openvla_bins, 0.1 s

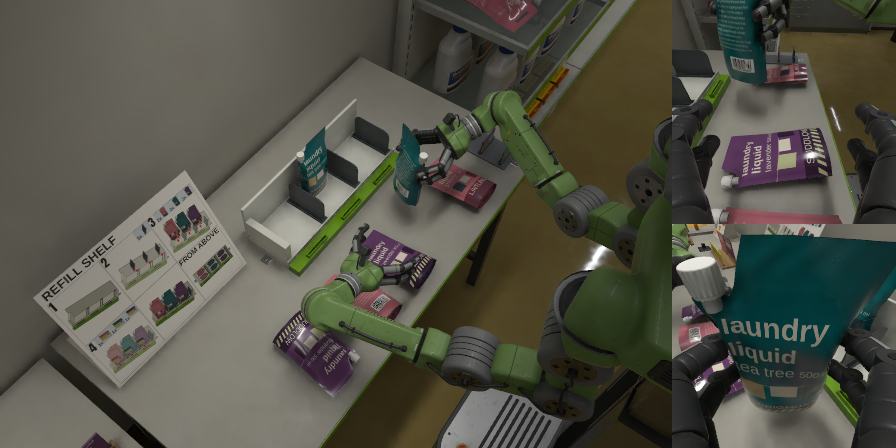R 185 -146 1535, -85 52 9, -41 -75 51, 76, tips 18 -47 147, 18 45 147, -18 46 147, -18 -45 147. L 119 58 1449, 58 -45 68, 79 50 -34, 124, tips 19 70 147, 18 -70 146, -18 -70 147, -18 70 146. Base. Camera 2195, 0 -56 -83

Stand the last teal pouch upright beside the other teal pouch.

128 128 128 128 128 128 123 128 128 128 128 128 128 128 128 128 128 128 128 128 128 128 128 128 128 252 128 128 128 128 128 128 128 128 128 128 128 128 129 151 128
